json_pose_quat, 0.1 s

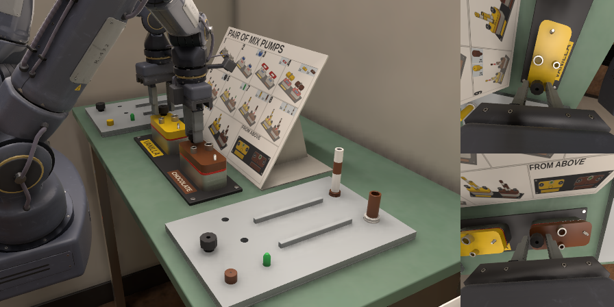R 423 -50 73, 0 0 -100, -1 -100 0, 35. L 424 150 73, 0 0 -100, -99 -16 0, 35. Base. Camera 83 -877 439, 42 80 -42, 88 -47 -1
{"right": {"position": [0.423, -0.050, 0.073], "rotation": [0.002, 1.000, -0.005, 0.001], "gripper": 0.035}, "left": {"position": [0.424, 0.150, 0.073], "rotation": [0.001, 0.762, -0.648, 0.001], "gripper": 0.035}, "base": [0.000, 0.000, 0.000]}

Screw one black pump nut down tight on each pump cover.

{"right": {"position": [0.424, -0.050, 0.073], "rotation": [0.002, 1.000, 0.004, 0.000]}, "left": {"rotation": [0.002, 0.767, -0.642, 0.001]}}
